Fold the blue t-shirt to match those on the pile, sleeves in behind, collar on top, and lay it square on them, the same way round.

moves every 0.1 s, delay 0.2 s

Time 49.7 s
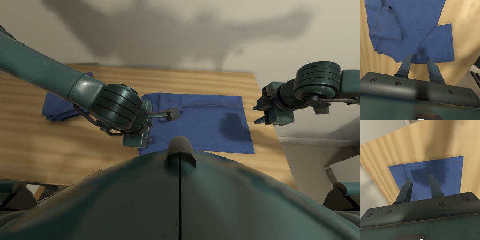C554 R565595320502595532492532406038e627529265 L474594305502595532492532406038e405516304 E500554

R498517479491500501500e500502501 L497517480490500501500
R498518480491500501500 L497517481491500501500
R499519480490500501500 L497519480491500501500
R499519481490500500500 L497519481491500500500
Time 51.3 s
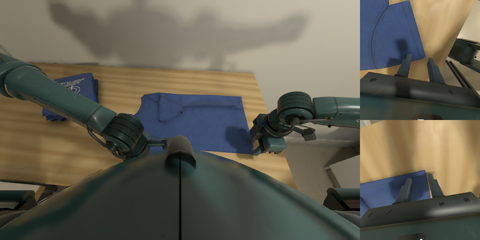C554 R564615300500600500492500400038e626533268 L470614286499600500492500400038e404531306 E500554

R500507500 L500507500e502500502
R500506500 L500505500e502501501
R500504500 L500504500
hold
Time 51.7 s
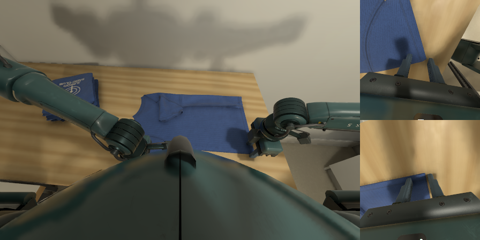C554 R564619300500600500492500400038e626534270 L469619286499600500492500400038e404534306 E500554

R500504500499500500495 L500502501499500500494
R501504501 L500502502
R501504502499500500492 L500502504500500500489
R501504503 L500502504
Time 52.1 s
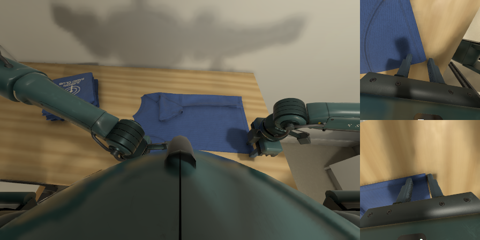C554 R564619301500600501492501400033e626534270 L469619286500600501492501400038e404533307 E500554

R500503502499500501495 L500502503499500500494
R500504503 L500502504
R501504503499500500494 L500502503499500500494
R501504503499500500500 L500502504
